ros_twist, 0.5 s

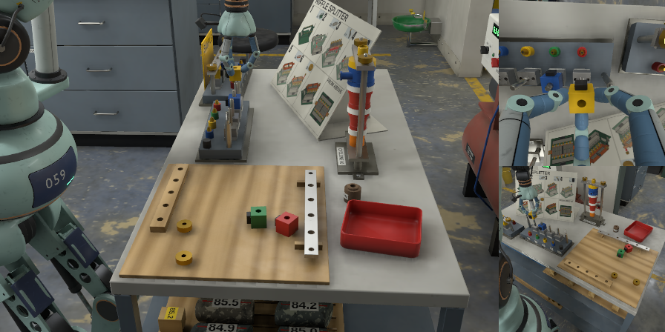R 299 453 151, -3 -2 -100, 20 98 -2, 28, tips 0 -25 146, 21 11 146, -15 8 143. Base. Camera 861 -841 634, -34 81 -48, 93 37 -3

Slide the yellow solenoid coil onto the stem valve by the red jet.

twist: {linear: {x: 0.002, y: 0.000, z: -0.020}, angular: {x: 0.00, y: 0.03, z: -0.07}}
gripper: {position: 0.013}
thumb: {thumb_x: 0.000, thumb_y: 0.000, thumb_z: 0.000}
index: {index_x: 0.000, index_y: 0.000, index_z: 0.000}
middle: {middle_x: -0.002, middle_y: 0.000, middle_z: 0.003}
cmd_vel: {linear: {x: 0.000, y: 0.000}, angular: {z: 0.000}}
